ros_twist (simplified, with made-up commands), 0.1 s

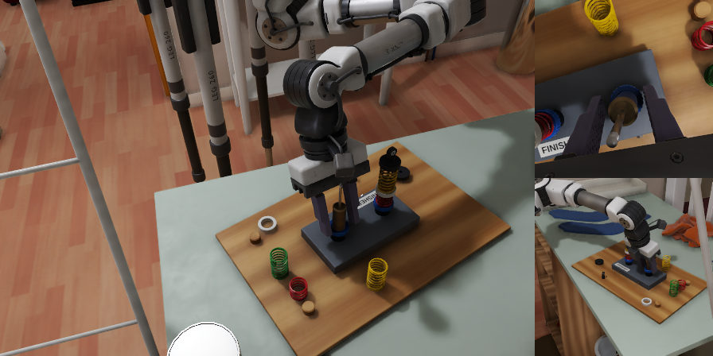R 690 -221 64, 36 -5 -93, -12 -99 1, 41. Base. Camera 1026 -535 624, -61 35 -71, 56 83 -8

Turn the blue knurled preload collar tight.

twist: {linear: {x: 0.001, y: -0.001, z: 0.000}, angular: {x: -0.02, y: 0.00, z: 1.25}}
gripper: {position: 0.041}
cmd_vel: {linear: {x: 0.000, y: 0.000}, angular: {z: 0.00}}
